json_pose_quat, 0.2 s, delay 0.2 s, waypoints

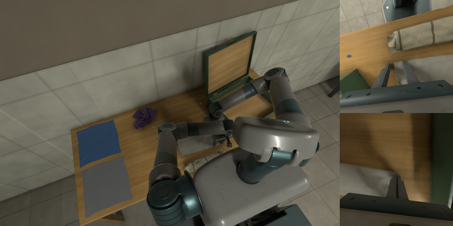R 457 -210 18, -5 0 -100, -9 -100 0, 3. L 352 -211 19, 5 -1 -100, 9 100 0, 44. Base. Camera 5 231 1168, 51 -17 -84, -37 -93 -4
{"right": {"position": [0.457, -0.210, 0.018], "rotation": [0.000, -0.999, 0.044, 0.025], "gripper": 0.003}, "left": {"position": [0.352, -0.211, 0.019], "rotation": [0.025, 0.045, 0.999, -0.002], "gripper": 0.044}, "base": [0.000, 0.000, 0.000]}

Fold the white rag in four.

{"right": {"position": [0.458, -0.210, 0.017], "rotation": [-0.001, -0.999, 0.045, 0.028]}, "left": {"position": [0.353, -0.205, 0.031], "rotation": [0.032, 0.045, 0.998, -0.001]}, "base": [0.001, 0.000, 0.000]}
